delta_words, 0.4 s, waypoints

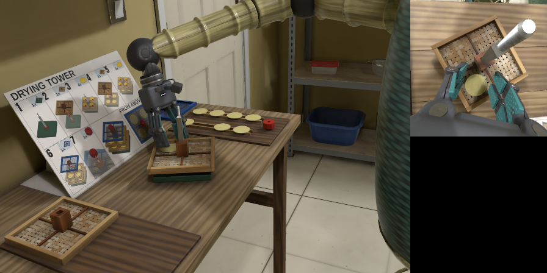R -126 477 1026, 24 94 -24, -72 1 -69, 56. Camera 560, -3 43 90, 100 7 0

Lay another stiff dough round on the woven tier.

R right 27 up 25 away 66 tipaway 3 ccw 1 tipleft 4 open 10
